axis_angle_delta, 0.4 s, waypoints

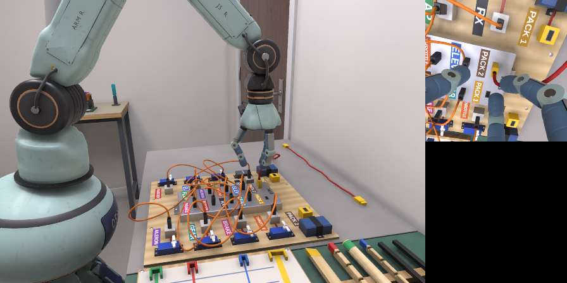R 441 -50 97, 1 0 -100, 96 -29 1, 28, tips 0 -39 147, 12 6 147, -11 7 147. Base. Camera 227 -670 367, 15 94 -31, 99 -17 -4

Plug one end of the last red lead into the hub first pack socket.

position: 5.6 -1.5 4.0; rotation: -0.02 0.02 1.00 26.1; thumb: 0.0 0.0 0.0; index: -0.1 0.1 0.0; middle: -0.1 0.0 0.0
base: 0.0 0.0 0.0
